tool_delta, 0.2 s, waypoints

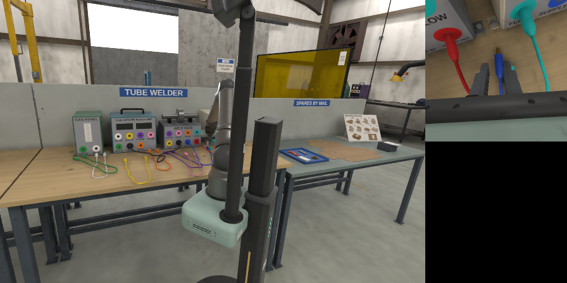R -12 479 1575, -10 82 56, 99 0 17, 21. Base. Camera 530, 1 28 96, 100 -5 0

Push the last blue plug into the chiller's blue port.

R503501504500500500511 B500500500
